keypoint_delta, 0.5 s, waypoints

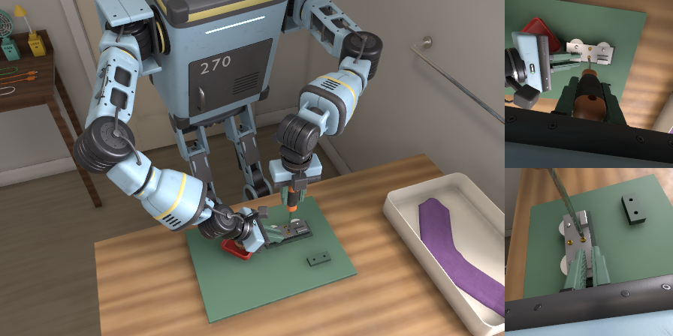R 57 896 617, 72 65 26, 33 0 -94, 10. L 91 750 630, 0 100 1, 98 -1 21, 31. Base. Camera 942, -1 72 70, 100 1 0

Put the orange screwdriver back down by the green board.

R494485499495501513505500483 L502470500463501504533501498 B500500500
